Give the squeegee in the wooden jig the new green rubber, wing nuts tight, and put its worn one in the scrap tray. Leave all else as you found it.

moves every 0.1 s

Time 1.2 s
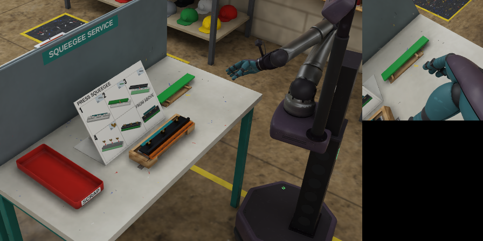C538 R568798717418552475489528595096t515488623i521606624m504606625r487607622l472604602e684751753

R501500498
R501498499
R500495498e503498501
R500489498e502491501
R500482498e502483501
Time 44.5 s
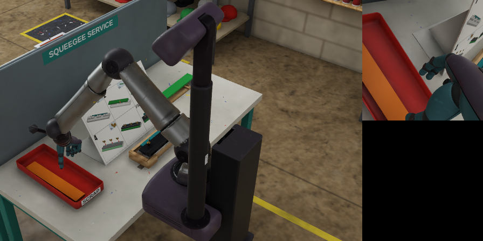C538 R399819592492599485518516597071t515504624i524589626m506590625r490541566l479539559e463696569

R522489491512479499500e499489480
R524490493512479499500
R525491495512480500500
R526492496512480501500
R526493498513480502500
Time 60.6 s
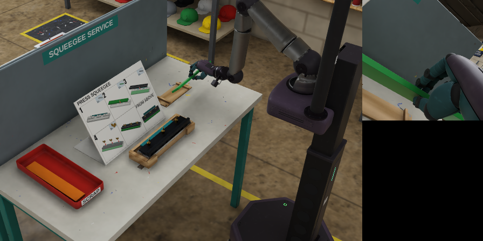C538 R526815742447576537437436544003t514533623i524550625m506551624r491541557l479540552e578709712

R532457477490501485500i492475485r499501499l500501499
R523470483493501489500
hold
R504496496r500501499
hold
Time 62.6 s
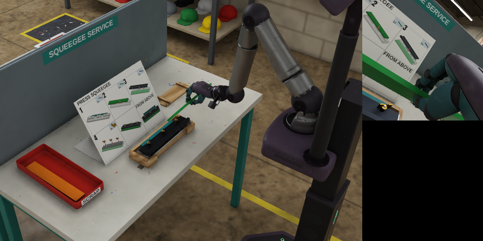C538 R519805670457585531431447549003t515533623i523550625m506551624r490543556l478541551e575690642

B471557500
B478552500
B483545500
B487538501
B490530500
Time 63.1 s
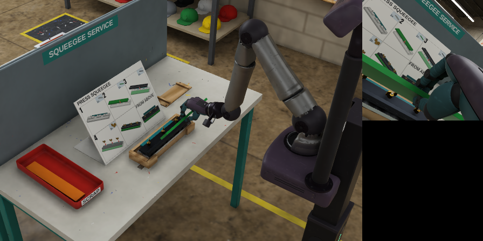C538 R513806645457585531431447549003t515533623i523550625m506551624r490543556l478541551e569691614

B493521500
B496511500
hold
hold
hold
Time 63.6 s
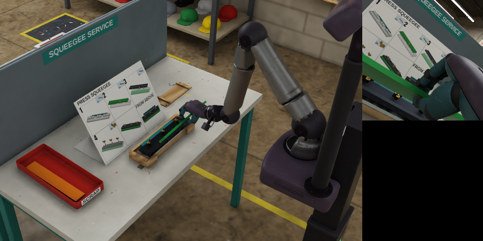C538 R512806641457585531431447549003t515533623i523550625m506551624r490543556l478541551e567691608

hold
hold
hold
hold
R498517502503501502500
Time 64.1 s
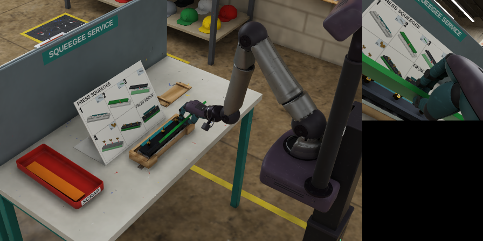C538 R512806641457585531431447549003t515533623i523550625m506551624r490543556l478541551e567691608

R494533504505502505500
R491547506507503506500
R490550507508504507500
R491550506508504507500
R492548506508503507500
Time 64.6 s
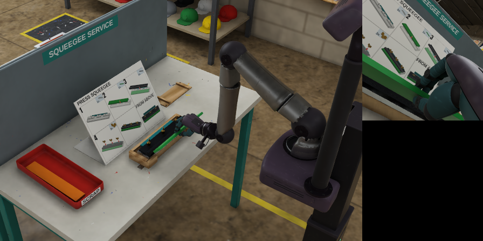C538 R508823643452578540437437546003t515533623i523550625m506551624r490543556l478541551e554714616

R495533504506502505500
R498517502
hold
hold
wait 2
Rt506542478i492473484
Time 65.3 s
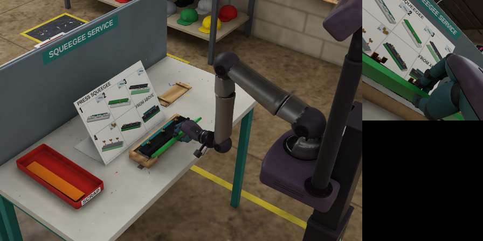C538 R506831645449574545441432544003t515533623i523550625m506551624r490543556l478541551e550726617

R502500501
hold
R503500502
R502500501
hold
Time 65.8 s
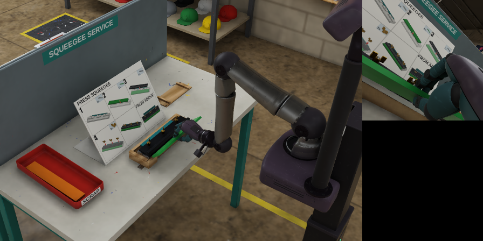C538 R507831645450574545441432544003t514532623i524550625m506551624r490543556l478541551e550726618

hold
R498503501500501500500
R496506502
R493509503500501501500
R493509503500501501500
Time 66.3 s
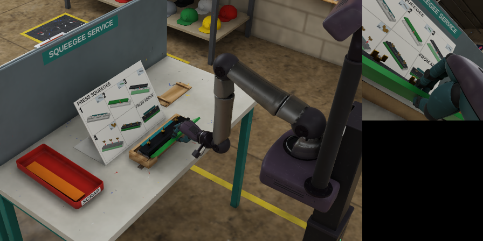C538 R505833646450573545442432545003t514532623i524550625m506551624r490543556l478541551e550727618

R495507501
R497503498500501501500
R498500497
R498500497
R498502499499499501500
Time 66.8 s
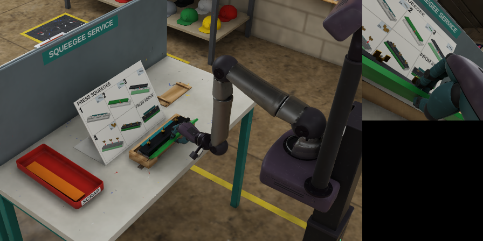C538 R503834646450573546443432546003t514532623i524550625m506551624r490543556l478541551e549729618

R498504501498497501500
R498505503497496502500
R498505503497496502500
R498504502
R498504501
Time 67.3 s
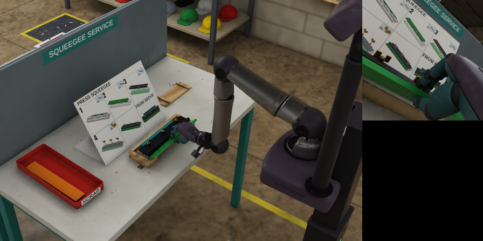C538 R503835647446573541442432545003t514532623i524550625m506550624r490543556l478541551e550730619

R498504501499499500500t508542478i492474484
hold
hold
R500501501
R501499502
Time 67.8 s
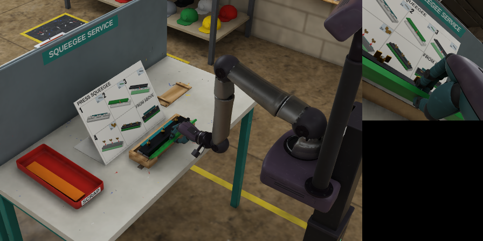C538 R503835647446574540442432546003t514532623i523549625m506550624r490543556l478541551e550730619

R501497502
R499496503
R498495503
R498495503501500502500
R500499501505500507500
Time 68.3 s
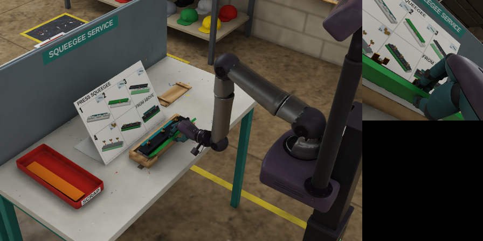C538 R502834648445573540442432545003t514532623i523549625m506550624r490543556l478541551e550728619

R503503499509500513500
R505507497513500518500
R506508497514500520500
R505510497514500520500
R505511498514500520500
